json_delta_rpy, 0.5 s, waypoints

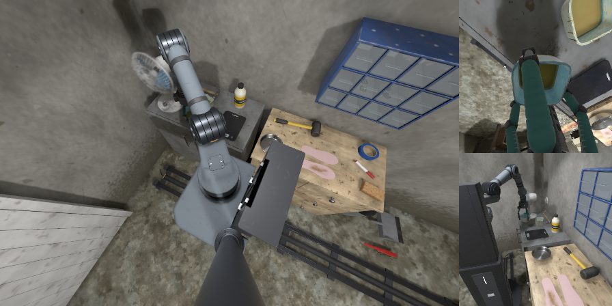R 466 -365 95, 0 0 -100, 2 -100 0, 105. Camera -34 115 914, 18 -37 -91, -90 -43 0

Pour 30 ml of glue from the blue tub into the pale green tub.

{"arm": {"position": {"x": 15.5, "y": -32.2, "z": 9.5}, "rotation": {"roll": 2.1, "pitch": 0.4, "yaw": -18.5}, "grip": 0.75}}
